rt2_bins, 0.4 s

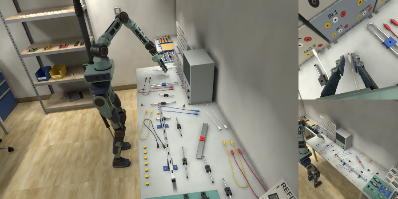R 570 228 71, 46 -20 -87, -39 -92 0, 26. Base. Camera 387 -1681 994, 0 84 -55, 99 -6 -10

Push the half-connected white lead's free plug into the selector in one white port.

0 127 129 97 128 128 128 206 128 128 128
